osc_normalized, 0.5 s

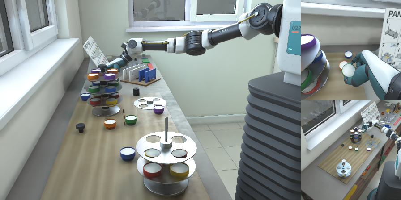R 454 -739 105, 39 34 -86, 65 -76 0, 29, tips 15 15 124, 15 74 125, 6 44 67, -10 40 60, -21 40 54. Base. Camera 952 469 504, -49 -79 -36, -85 53 -1

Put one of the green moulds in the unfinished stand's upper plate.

[0.375, 0.026, 0.589, 0.161, -0.197, -0.041, 0.70, 0.000, 0.000, 0.000, 0.000, 0.000, 0.000, 0.000, 0.000, -0.022, 0.000, 0.006, -0.010, -0.003, 0.008, -0.015, 0.000, 0.000, 0.000]
